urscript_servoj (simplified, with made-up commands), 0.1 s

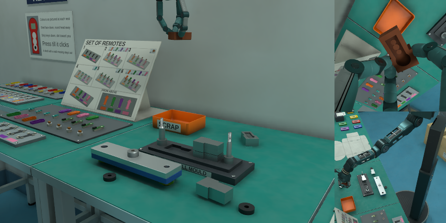R joints -65 64 29 -11 -52 -165, 377 592 300, 3 2 -100, -60 -80 -3, 19, tips 0 -5 150, 37 22 152, -5 3 151. Torso joints 836. Base. Camera 246 -392 313, 11 96 -25, 99 -11 0
servoj([-1.1325, 1.1161, 0.5028, -0.1850, -0.9071, -2.8749])
rq_move(222)
set_thumb([0.000, -0.005, 0.150])
set_index([0.037, 0.022, 0.152])
set_middle([-0.005, 0.003, 0.151])
set_torso([0.836])
set_base([0.000, 0.000, 0.0000])

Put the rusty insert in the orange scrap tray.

servoj([-1.1342, 1.1190, 0.4950, -0.1892, -0.9021, -2.8716])
rq_move(185)
set_thumb([0.000, 0.028, 0.121])
set_index([-0.014, -0.007, 0.119])
set_middle([0.037, -0.021, 0.101])
set_base([0.000, 0.000, 0.0001])
